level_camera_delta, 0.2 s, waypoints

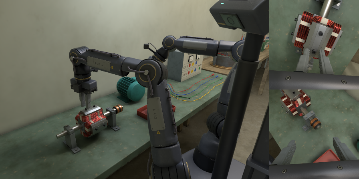R 36 352 905, -61 78 -11, -18 0 98, 80. L -216 418 759, 0 100 0, 86 0 -51, 20. Base. Camera 599, 0 41 91, 100 -1 0

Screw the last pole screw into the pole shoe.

R500500500 L500505500501440500500 B500500500
